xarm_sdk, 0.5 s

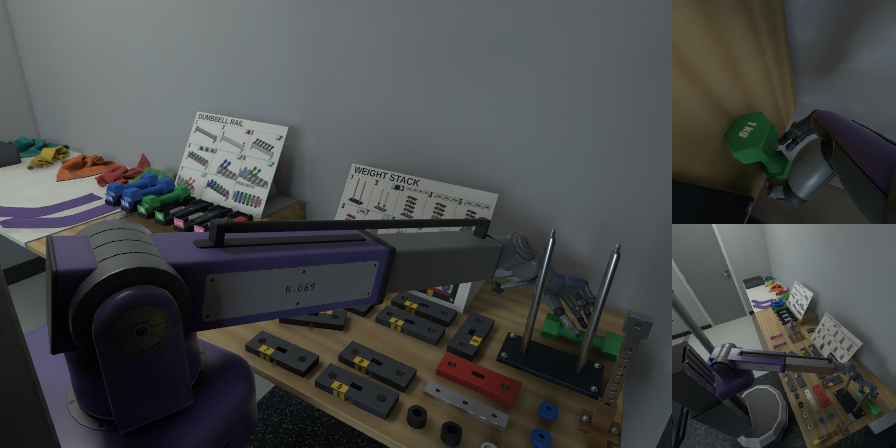R 728 -520 49, -34 -67 -66, 92 -37 -11, 46, tips 15 17 122, 23 78 123, 6 78 123, -9 31 78, -18 32 70. Base. Camera -212 -397 630, 81 41 -41, 46 -89 2
arm.set_servo_cartesian([728.3, -520.0, 48.5, -170.9, 47.9, 75.2])
arm.set_gripper_position(420)
arm.move_thumb(14.8, 17.1, 121.8)
arm.move_index(23.5, 78.2, 123.1)
arm.move_middle(6.3, 78.1, 122.9)
arm.move_ring(-8.5, 31.1, 78.1)
arm.move_little(-18.0, 32.3, 69.9)
base.move(0.0, 0.0, 0.0)

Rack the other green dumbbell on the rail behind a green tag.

arm.set_servo_cartesian([728.8, -520.3, 25.4, -171.0, 47.9, 75.1])
arm.set_gripper_position(418)
arm.move_thumb(14.5, 17.2, 121.9)
arm.move_index(23.3, 78.5, 123.1)
arm.move_middle(6.8, 78.7, 122.9)
arm.move_ring(-8.4, 30.7, 76.7)
arm.move_little(-17.7, 32.8, 71.0)
